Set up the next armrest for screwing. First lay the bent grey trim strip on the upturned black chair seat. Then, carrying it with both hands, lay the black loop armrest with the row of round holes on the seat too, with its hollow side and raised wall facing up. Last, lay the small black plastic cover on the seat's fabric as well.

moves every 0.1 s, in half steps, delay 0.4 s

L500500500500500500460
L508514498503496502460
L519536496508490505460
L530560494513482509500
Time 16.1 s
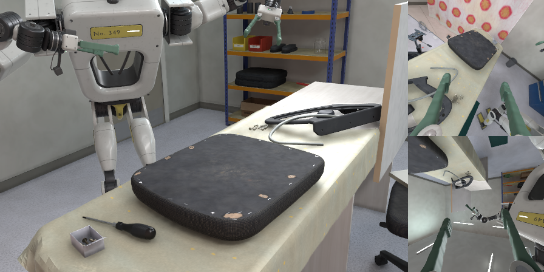C520 R418547597580527554441514580124e297563583 L557550667471560426405475517124e532514787

L540578493520476510460
L546588492521474511460
L547590490523474513460e536508466
L547590490524474511465e538508463
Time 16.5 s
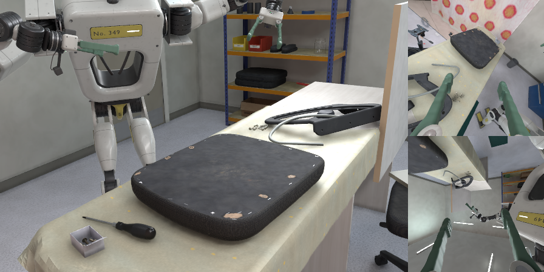C520 R418547597580527554441514580124e297563583 L561557666474563427405471509100e534514785

L549588491524472511500e539508459
L549582487522472510500e540514457
L550576482523472508500
L552566479524472506500
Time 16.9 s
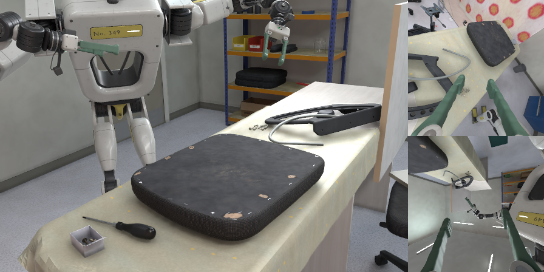C520 R418547597580527554441514580124e297563583 L571577664480573435409462485042e542515777

L554558473526472505500
L556548470526472505500
L556540465525474502500
L557534463526474500500
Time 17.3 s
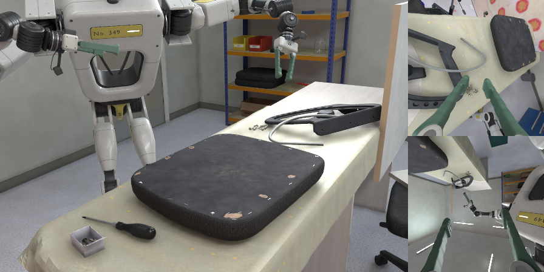C520 R418547597580527554441514580124e297563583 L582594660487582445418460460036e551518765

L555528464526472500500
L544522474523476498500
L529514485515482495500
L520508491510484495500
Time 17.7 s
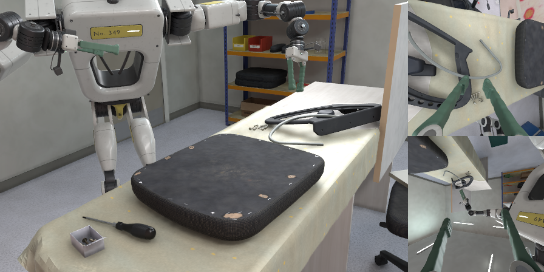C520 R418547597580527554441514580124e297563583 L594603653494591460429468437036e561527746

L519508493510484495500
Re500500500 L520512494512484493500e506502466
L523516498514480493500e505490470
L526516505515474491500e504488472
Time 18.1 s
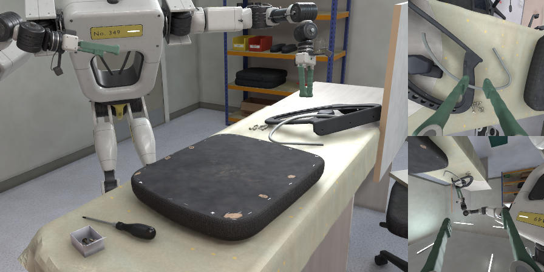C520 R418547597580527554441514580124e297563583 L602608649500596471440477423036e565534732

L522516514516470487500e503490481
L517516521514470483500e502494489
L515516524514470483500e502490489
L514516523513470484500e504486483
